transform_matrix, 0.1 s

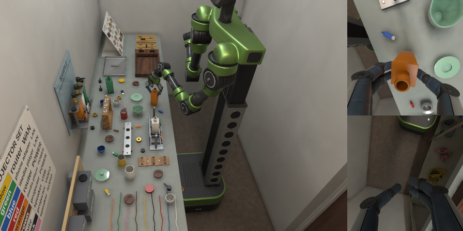R -1 -656 147, 0 0 -100, 94 34 0, 15, tips 0 -16 146, 12 15 147, -12 15 147. L 353 -266 115, -5 2 -100, 93 -35 -5, 41, tips 0 28 144, 12 -30 146, -12 -30 146. Base. Camera 465 1187 1288, -13 -71 -69, -99 12 7
right matrix: -0.343 0.939 0.003 -0.001 0.939 0.343 -0.001 -0.656 -0.002 0.002 -1.000 0.147; gripper: 0.015; thumb: 0.000 -0.016 0.146; index: 0.012 0.015 0.147; middle: -0.012 0.015 0.147
left matrix: 0.355 0.933 -0.049 0.353 0.935 -0.355 0.021 -0.266 0.002 -0.054 -0.999 0.115; gripper: 0.041; thumb: 0.000 0.028 0.144; index: 0.012 -0.030 0.146; middle: -0.012 -0.030 0.146
base: 0.000 0.000 0.000

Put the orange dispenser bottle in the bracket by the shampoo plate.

right matrix: -0.343 0.939 0.003 -0.001 0.939 0.343 -0.001 -0.656 -0.002 0.003 -1.000 0.147; thumb: 0.000 -0.017 0.146; index: 0.012 0.015 0.146; middle: -0.012 0.016 0.146
left matrix: 0.347 0.936 -0.063 0.354 0.938 -0.347 0.007 -0.262 -0.015 -0.062 -0.998 0.158; gripper: 0.027; thumb: 0.000 -0.002 0.131; index: 0.012 -0.002 0.137; middle: -0.012 -0.002 0.137
